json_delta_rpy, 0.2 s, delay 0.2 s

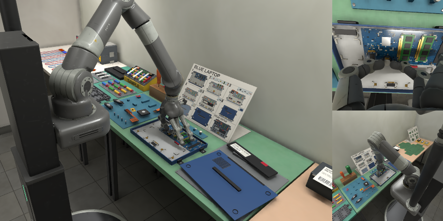R 499 -23 25, 0 1 -100, 3 -100 -1, 12, tips 0 -20 158, 30 126 155, 0 16 159, -30 126 155. Base. Camera -224 -868 737, 56 68 -47, 79 -61 5

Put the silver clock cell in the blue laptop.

{"arm": {"position": {"x": 0.2, "y": -0.5, "z": -5.1}, "rotation": {"roll": 0.0, "pitch": -0.2, "yaw": 0.0}, "grip": 0.00}}
